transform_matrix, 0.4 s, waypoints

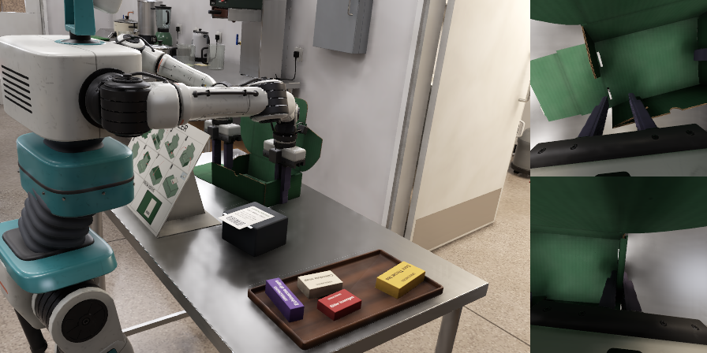R 600 -106 15, 4 1 -100, 0 -100 -1, 10. L 539 101 35, 0 -7 -100, -4 -100 7, 46. Base. Camera -368 -1053 573, 65 68 -34, 74 -67 7
right matrix: 0.999 -0.002 0.043 0.600 -0.003 -1.000 0.011 -0.106 0.043 -0.011 -0.999 0.015; gripper: 0.010
left matrix: 0.999 -0.040 -0.002 0.539 -0.040 -0.997 -0.068 0.101 0.001 0.068 -0.998 0.035; gripper: 0.046
base: 0.000 0.000 0.000

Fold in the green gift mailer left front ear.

right matrix: 0.998 -0.031 0.052 0.601 -0.031 -1.000 0.004 -0.108 0.052 -0.006 -0.999 0.001; gripper: 0.000
left matrix: 0.999 -0.043 0.023 0.582 -0.042 -0.997 -0.069 0.168 0.026 0.068 -0.997 0.085
